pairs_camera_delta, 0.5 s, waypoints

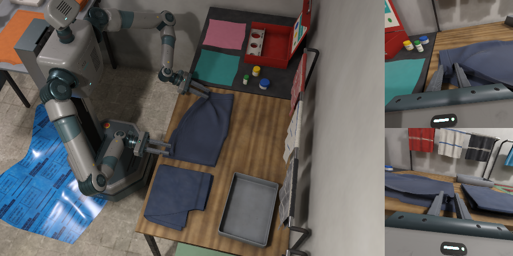R -126 112 1837, 97 21 -8, -22 82 -53, 34. L 81 -198 2026, 89 39 23, -22 82 -53, 35. Base. Camera 2436, -2 -54 -84

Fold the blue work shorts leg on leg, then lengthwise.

R: position x=-45 y=-13 z=-2 rotation rx=+0.1 ry=-0.3 rz=+0.3 grip=+10 | L: position x=-45 y=-20 z=-4 rotation rx=-0.1 ry=+0.2 rz=-0.1 grip=+9 | base forward=+0 left=+0 turn_left=+0.0
